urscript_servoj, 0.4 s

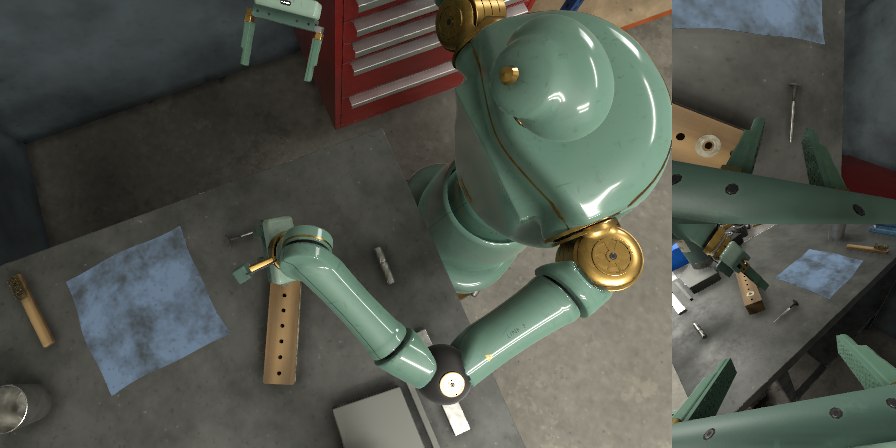R joints 41 104 -10 123 -57 50 -50, 496 -290 225, 51 66 -55, 81 -59 4, 110. L joints 102 19 -72 88 -135 91 33, 643 -10 107, 36 -38 -85, -19 -92 33, 42. Torso joints 160. Camera 571 200 976, -9 -22 -97, -93 36 0
servoj([0.7185, 1.8193, -0.1826, 2.1524, -0.9932, 0.8773, -0.8740]) # right
rq_move(0) # right
servoj([1.7725, 0.3247, -1.2611, 1.5317, -2.3502, 1.5799, 0.5734]) # left
rq_move(159) # left
set_torso([0.160])

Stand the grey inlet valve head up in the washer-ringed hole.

servoj([0.7201, 1.8186, -0.1834, 2.1528, -0.9924, 0.8770, -0.8745]) # right
servoj([1.8263, 0.0240, -1.3921, 1.1203, -2.3974, 1.6454, 0.5770]) # left
